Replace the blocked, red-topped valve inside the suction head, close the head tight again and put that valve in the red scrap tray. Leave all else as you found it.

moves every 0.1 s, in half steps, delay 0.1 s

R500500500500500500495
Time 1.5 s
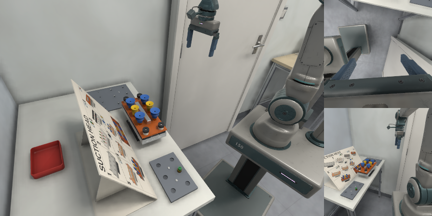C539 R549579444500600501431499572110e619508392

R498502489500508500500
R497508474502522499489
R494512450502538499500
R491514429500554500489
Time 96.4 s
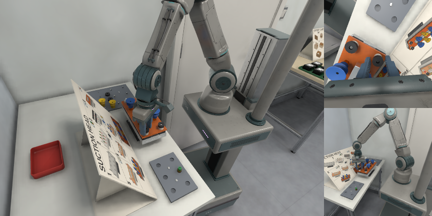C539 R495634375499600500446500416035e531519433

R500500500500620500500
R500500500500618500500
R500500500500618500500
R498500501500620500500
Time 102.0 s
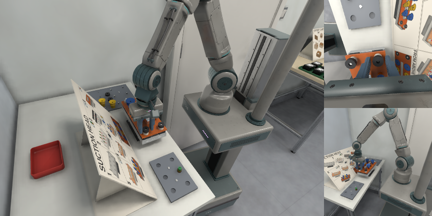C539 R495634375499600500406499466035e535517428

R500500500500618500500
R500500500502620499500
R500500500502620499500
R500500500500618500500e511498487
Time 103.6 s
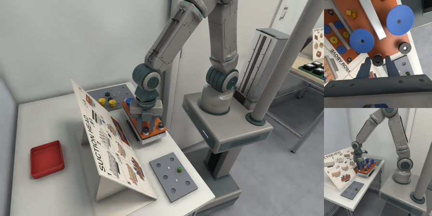C539 R495634375500600500600500500035e548515412

R500500500500434500500e490500515
R500500500500388500500
R500500500500380500500
R500500500500380500500
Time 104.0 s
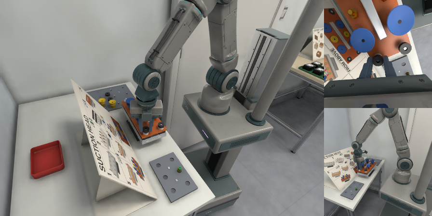C539 R495634375499600500599501513026e547515413

R500498500500380500500
R500498500500380500500
R500498500500380500500
R500498500500380500500
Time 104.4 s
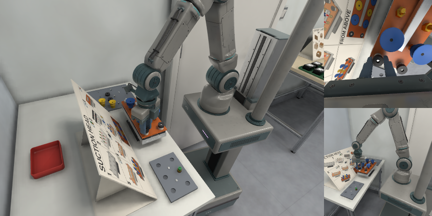C539 R495633375499600500544501590026e545515417

R500498500500380500500
R500498500500380500500
R500498500500380500500
R500498500500382500500
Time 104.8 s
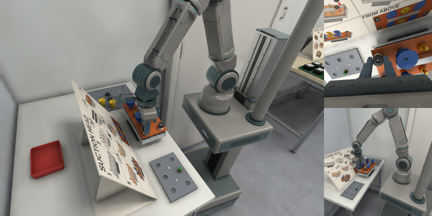C539 R495633375499600500460500591026e542515420

R500498500500380500500e482504524
R500498500500380500500
R500496500500380500500
R500496500500380500500
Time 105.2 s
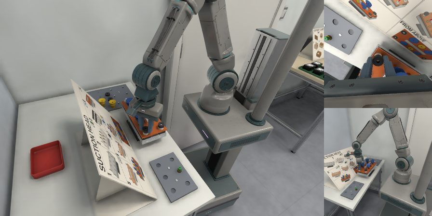C539 R495633375500600500404500528026e539516424

R500496500500380500500
R500496500500382500500
R502496499500382500500
R502496499500380500500e474514536
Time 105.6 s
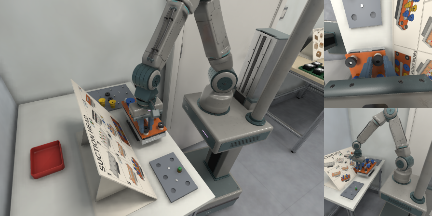C539 R495633375500600500417500445026e535518429

R500500500500380500500
R500500500499382498500
R501500502499390498500
R500500500498428501500
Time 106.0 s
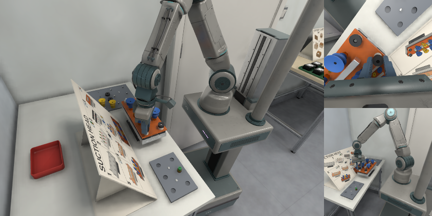C539 R495633375499600501489501401026e529521436

hold
R502500499500496500500
hold
R500496500500506500500
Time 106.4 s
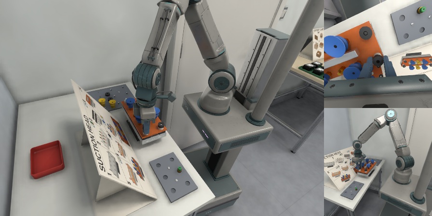C539 R495633375499600500521500402026e526523439

R500480500500530500500
R503466498500558500500
R515478486500584500500
R530502471500598500500
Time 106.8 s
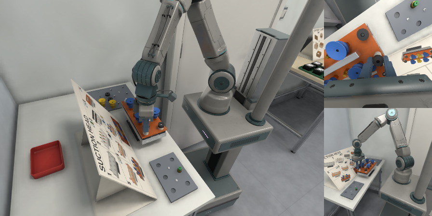C539 R495629375499600500500500400026e530520438

R538524462500604500500
R541536460500604500500
R541544460500604500500
R540548461500606500500
